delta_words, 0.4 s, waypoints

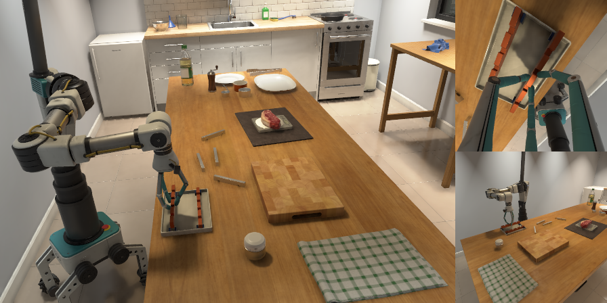R -220 735 1020, 4 100 1, -99 4 -10, 21, tips 0 -8 200, 18 11 198, -19 11 198. Base. Camera 783, -2 47 88, 100 4 0

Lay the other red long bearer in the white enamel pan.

R left 1 down 13 tipaway 0 close 14t500517493i497489498m503489498 B500500500
